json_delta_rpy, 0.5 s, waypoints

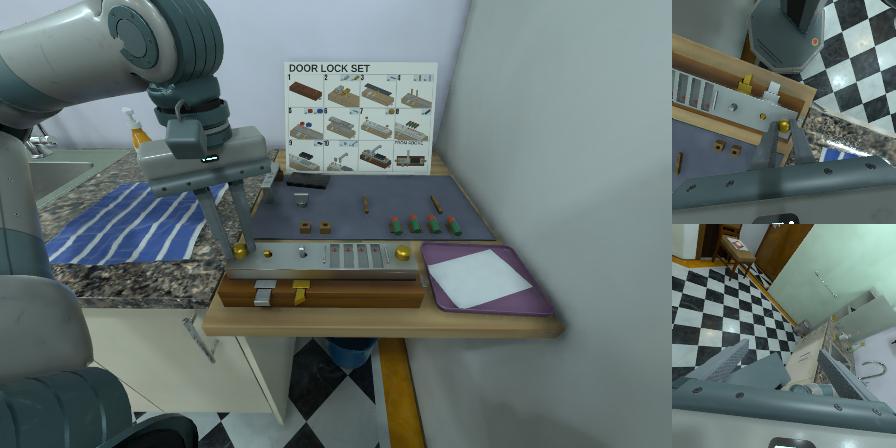R -145 -1 443, -37 78 -51, 60 61 52, 128. L 336 281 80, 0 0 -100, -77 63 0, 22. Base. Head 22 39. Camera 132 35 350, 72 30 -63, 38 -92 0

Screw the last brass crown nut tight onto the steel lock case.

{"right": {"position": {"x": 0.0, "y": 0.2, "z": -0.1}, "rotation": {"roll": 0.1, "pitch": 0.0, "yaw": 0.0}}, "left": {"position": {"x": -1.1, "y": -1.4, "z": -1.1}, "rotation": {"roll": 0.2, "pitch": 0.3, "yaw": -71.7}, "grip": 0.09}, "base": {"forward": -0.2, "left": 0.2, "turn_left": 0.0}}
